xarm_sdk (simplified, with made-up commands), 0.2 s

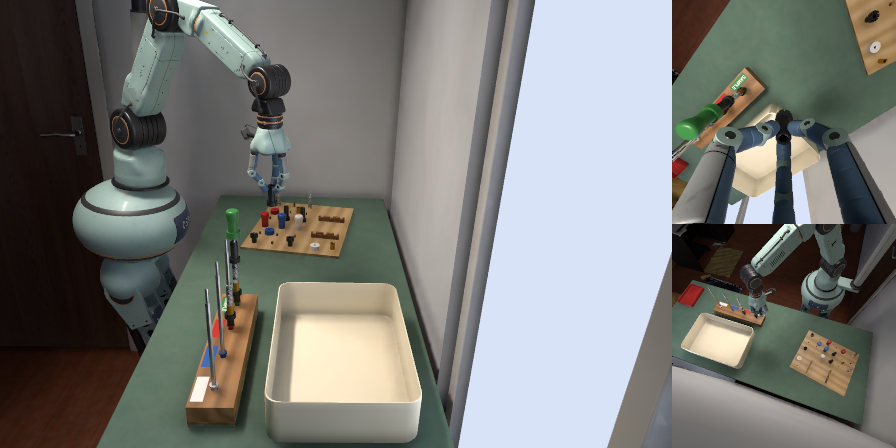R 406 -304 327, 0 0 -100, 95 31 0, 12, tips 0 -14 146, 12 7 146, -13 7 146. Base. Camera 528 -1519 776, 3 91 -41, 100 -2 3
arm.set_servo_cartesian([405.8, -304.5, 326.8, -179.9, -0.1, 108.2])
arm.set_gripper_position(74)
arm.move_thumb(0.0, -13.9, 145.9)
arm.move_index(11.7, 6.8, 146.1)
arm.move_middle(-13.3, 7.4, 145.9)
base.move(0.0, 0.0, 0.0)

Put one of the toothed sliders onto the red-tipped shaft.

arm.set_servo_cartesian([397.8, -356.6, 333.7, -179.6, 0.3, 108.7])
arm.set_gripper_position(0)
arm.move_thumb(0.0, -5.1, 141.3)
arm.move_index(3.4, -0.1, 141.1)
arm.move_middle(-3.7, 1.8, 140.9)
